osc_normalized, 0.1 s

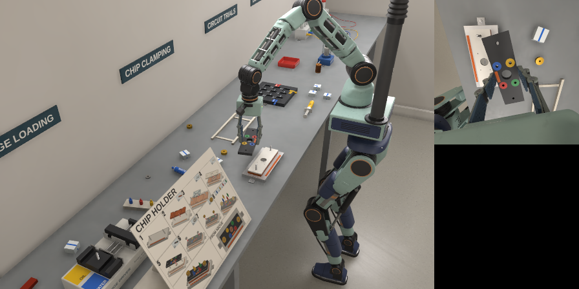R 360 400 107, 0 -1 -100, 97 23 0, 57. Base. Camera -229 1703 1011, 42 -73 -55, -88 -47 -4

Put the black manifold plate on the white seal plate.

[-0.040, 0.032, -0.041, 0.014, 0.002, -0.085, 0.30, 0.000, 0.000, 0.000]
